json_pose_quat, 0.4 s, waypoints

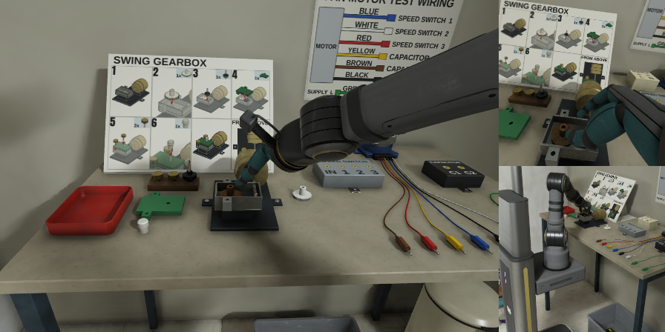R 424 291 943, 20 59 -79, 96 -28 3, 14, tips 13 21 104, 13 59 105, 6 36 62. Base. Camera -33 319 1179, 90 -8 -42, -7 -100 4
{"arm": {"position": [0.424, 0.291, 0.943], "rotation": [0.184, -0.753, -0.571, -0.270], "gripper": 0.014, "thumb": [0.013, 0.021, 0.104], "index": [0.013, 0.059, 0.105], "middle": [0.006, 0.036, 0.062]}, "base": [0.000, 0.000, 0.000]}

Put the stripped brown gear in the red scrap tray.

{"arm": {"position": [0.431, 0.310, 0.919], "index": [0.012, 0.059, 0.105]}}
